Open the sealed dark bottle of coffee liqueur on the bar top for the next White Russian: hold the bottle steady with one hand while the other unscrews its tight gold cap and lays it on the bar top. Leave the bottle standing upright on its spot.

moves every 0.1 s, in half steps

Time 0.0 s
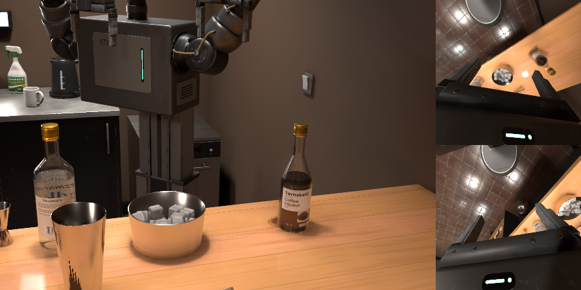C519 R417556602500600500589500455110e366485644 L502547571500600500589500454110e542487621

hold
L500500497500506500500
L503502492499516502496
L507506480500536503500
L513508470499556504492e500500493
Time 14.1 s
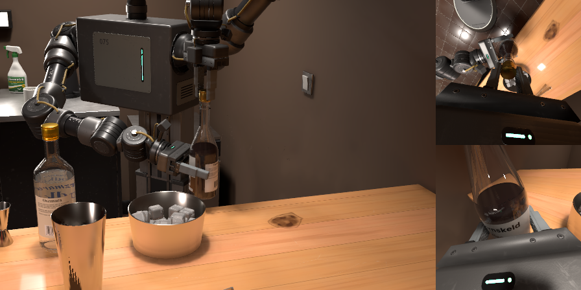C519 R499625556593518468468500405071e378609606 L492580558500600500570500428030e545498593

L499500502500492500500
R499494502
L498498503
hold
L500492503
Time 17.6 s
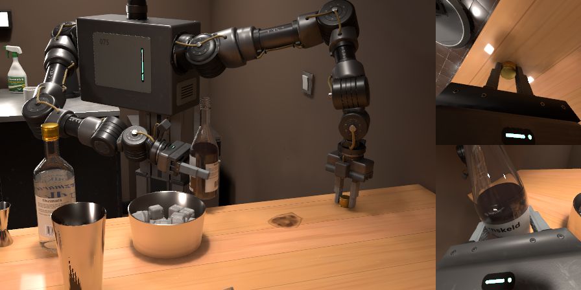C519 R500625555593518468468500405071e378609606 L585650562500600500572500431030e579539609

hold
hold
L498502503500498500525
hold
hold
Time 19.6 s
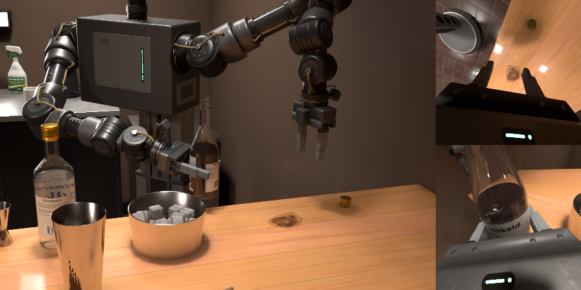C519 R500625555593518468468500405071e378609606 L557614560500600500549500413061e572519616

L406408498500530500500
L406408498502528501500
L404408497500528503500
L407410497500528503500
L406410498500530503504
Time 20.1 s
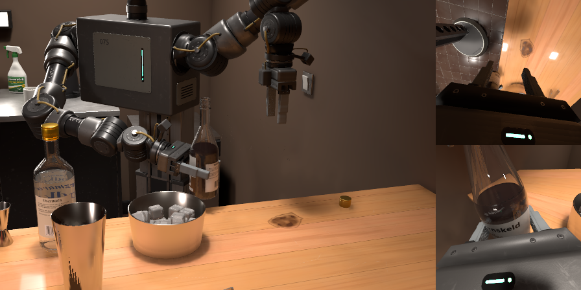C519 R500625555593518468468500405071e378609606 L534591560501600499526499403061e561505615

L404416497502530501500e451452488
L401426498502532501500e461470475
L397448497500534503500e466482462
L395472495500536503500e469490449
L397492497500536503500e465492440
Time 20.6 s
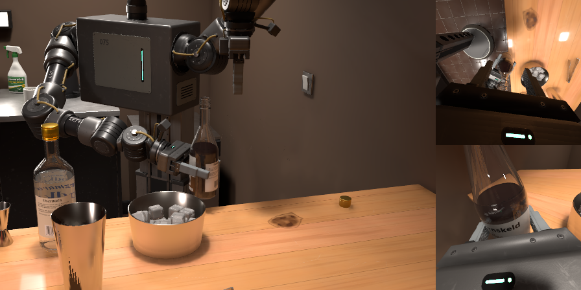C519 R499625555593517468468500405071e378609606 L509575559501600500497500400065e550497607

L401504498500534503493e468502433
L423522499500526503500e476510439
L447538500500518503487e486514449
L474550501e496518459
L492554501500502503497e505524464
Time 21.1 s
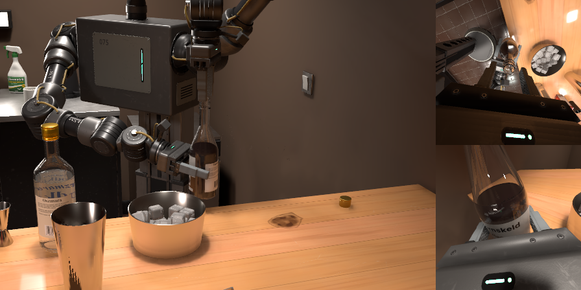C519 R499625555593517468468500405071e378609606 L492582558501600500477500403049e544498594

L499546502
L499530502499500502460
L498514503500500500460
L498504503500500500469
hold
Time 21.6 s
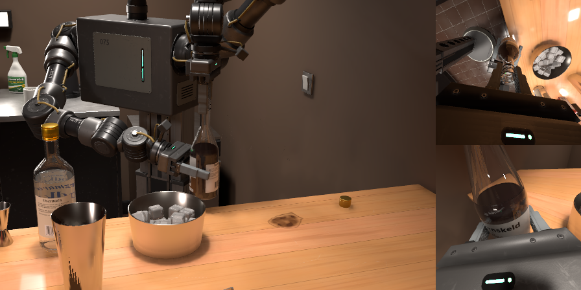C519 R500626555593518468468500405071e378609606 L492589558500600500477500403026e545501590

hold
hold
R500494500500500500539
hold
R498498503500500500500
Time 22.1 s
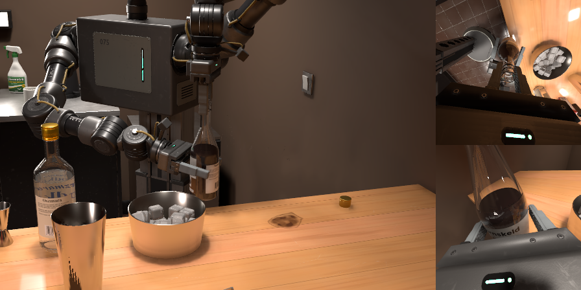C519 R500624555593517468468500405091e378608606 L493590558500600500477500403026e545501589

hold
hold
hold
R496502502
R488500506 L503494500500496500500
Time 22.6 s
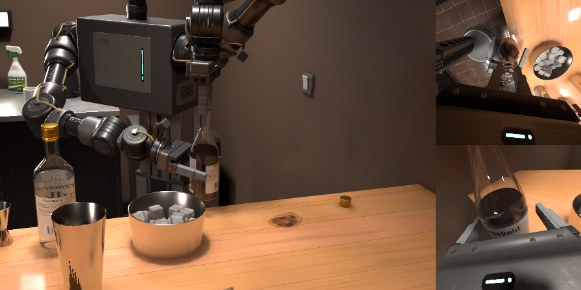C519 R499625555593517468468500405110e378609606 L493590558500600500477500403026e545501589

R474500511 L507494498500492500500
R451500518 L512492494500482500500
R433500525 L516492492498474499500
R424498527 L523492490498468499500
R425498529 L527492488500464500500
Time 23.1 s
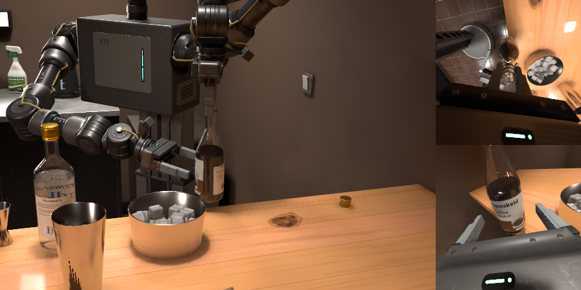C519 R487625560593517468468500405110e364611608 L497589556500600500494500400026e548503590

R443498522 L530492487500462500500
R463500515 L531494486500460500500
R484500508e484508508 L531494486500462500500
L531494486500462500500
L531494486500462500500
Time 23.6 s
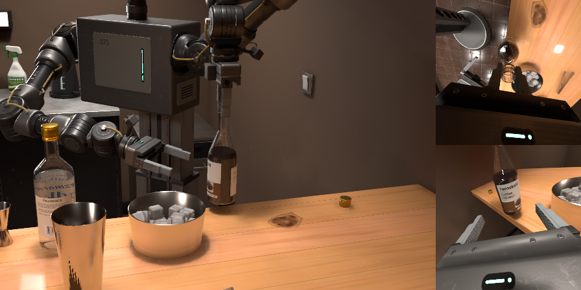C519 R478625563593517468468500405110e355612610 L505589552500600500528500404026e552505592

R499498502 L531492486500460500500
L533494487500460500500e507500513
L534494486498462499500e501488518
L535492484498462499500e501492516
L536492482498460499500e506498509
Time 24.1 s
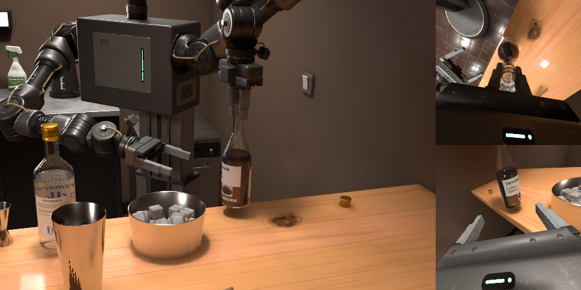C519 R478625563593517468468500405110e355612610 L513589547500600500559500419026e554506594

L536494482500460500500e508504506
L536494482500462500500e501496508
L538494484500462500500e493488512
L538492484498462499500e496488509
L535492484498462499500e500498503
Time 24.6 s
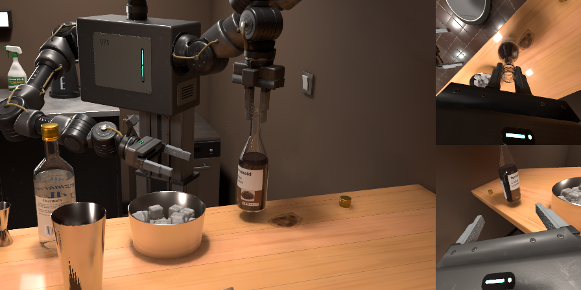C519 R478625562593517468468500405110e355612610 L523589542500600500583500444026e554505596

L535494484500462500500e503504500
L536496482500460500500
L536494482500460500500
L535494484500460500500
L531492486500462500500e496494499
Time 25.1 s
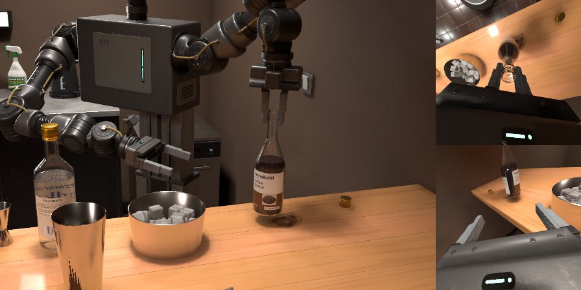C519 R478625562593517468468500405110e355612610 L533589537500600500597500476026e556507595

L530492487500462500500e487486500
L531492486498462499500e488488499
L533494487500462497500
L534494486500462497500
L532496484500462500500
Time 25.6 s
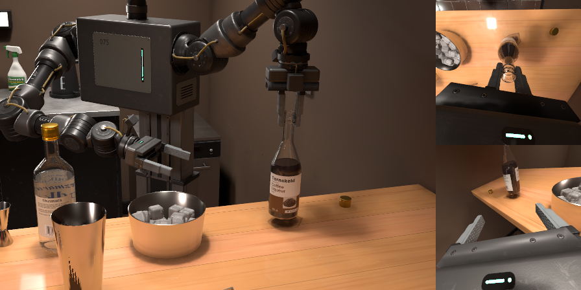C519 R478625563593517468468500405110e355612610 L541589533500600500600500510026e554506594

L528496486499466502500
L522500491500472500500
L515506494500480500500
L507514498500490500500
L500518500500496500500
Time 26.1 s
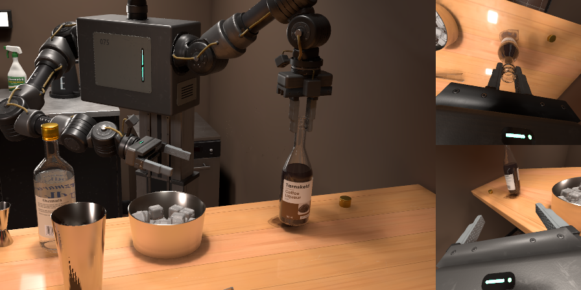C519 R478625563593517468468500405110e355612610 L547592530500600500595500531026e556510592

L498516503
L498514503
L498508503
L498502503
L498500503
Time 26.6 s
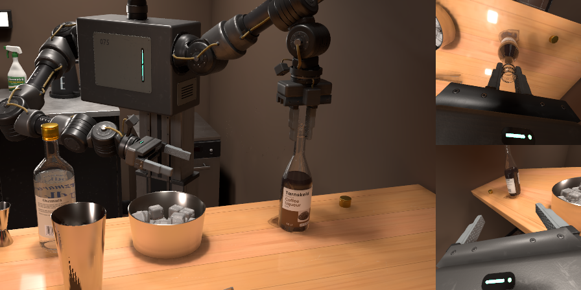C519 R478625563593517468468500405110e355612610 L547596530500600500595500532026e558512591

hold
hold
hold
hold
hold
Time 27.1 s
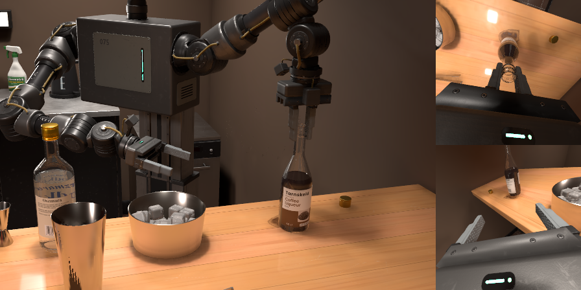C519 R478625563593517468468500405110e355612610 L547596530500600500595500532026e558512591

R498500499
hold
hold
hold
L499500502500500500540
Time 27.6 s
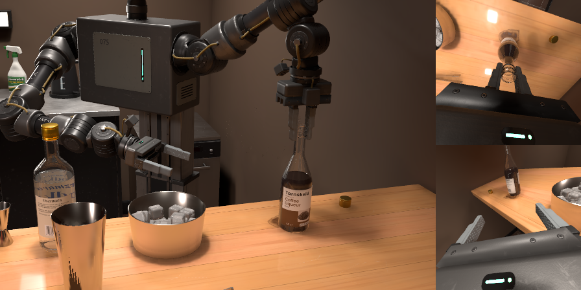C519 R478625562593517468468500405110e355612610 L547596530500600500595500532026e558512591

L499500502500500500540
L499500502500500500540
L500500500500500500538
hold
hold
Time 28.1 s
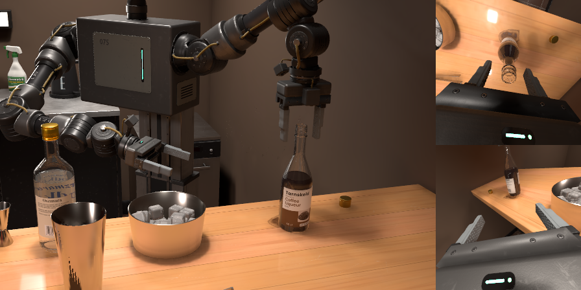C519 R478625562593517468468500405110e355612610 L547596531500600500595500532070e558512591

hold
hold
L499490502
L499478502
L498458503
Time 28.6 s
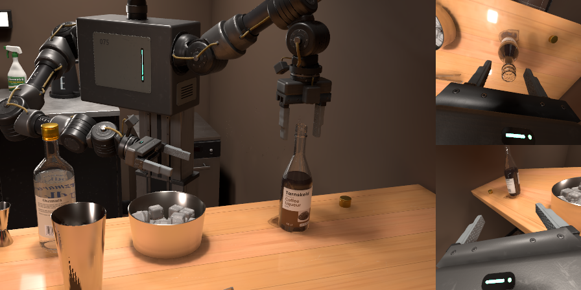C519 R478625562593517468468500405110e355612610 L547594531500600500595500532070e557511592

L496436509
L485428526
L471436551e483452552
L460450575e487452570
L453460588e498464579
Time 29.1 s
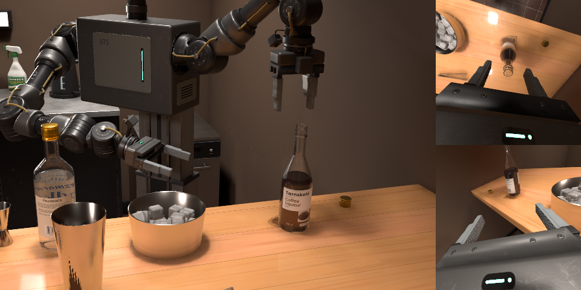C519 R478625562593517468468500405110e355612610 L542579539501600499595500532070e553501602

L456470580e506480568
L469480560
L482490534
hold
L496500502
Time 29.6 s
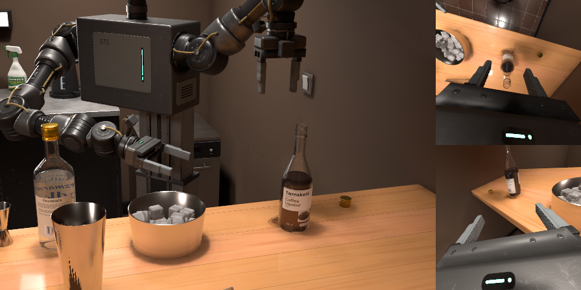C519 R478625563593517468468500405110e355612610 L535574553501600499595500532070e554498613

hold
hold
hold
hold
hold
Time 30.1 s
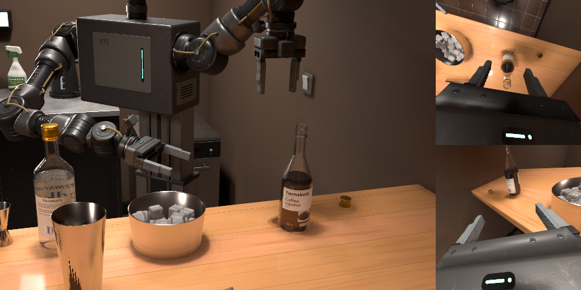C519 R478625563593517468468500405110e355612610 L535574553500600500595500532070e554498613

hold
hold
hold
hold
hold
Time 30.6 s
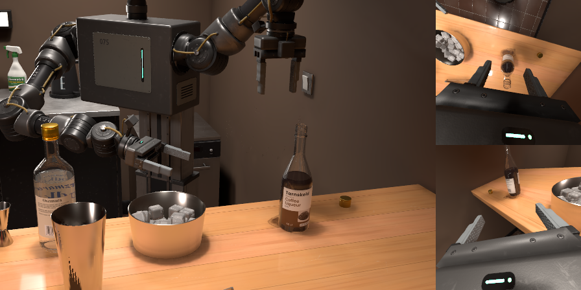C519 R478625563593517468468500405110e355612610 L535575553500600500595500532070e554498613

hold
L500500500
hold
hold
hold
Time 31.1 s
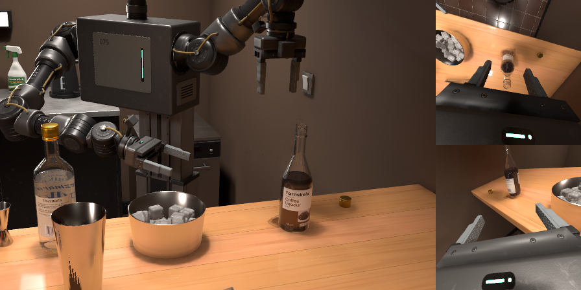C519 R478625562593517468468500405110e355612610 L535575553500600500595500532070e554498613

done
